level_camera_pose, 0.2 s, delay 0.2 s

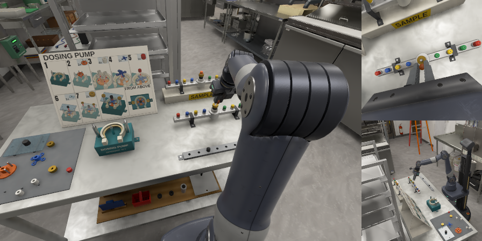R 168 420 578, -8 92 38, 98 0 22, 14. Base. Camera 543, 0 69 73, 100 0 0
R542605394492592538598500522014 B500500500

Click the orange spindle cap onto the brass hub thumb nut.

R541605395492592538598500522000
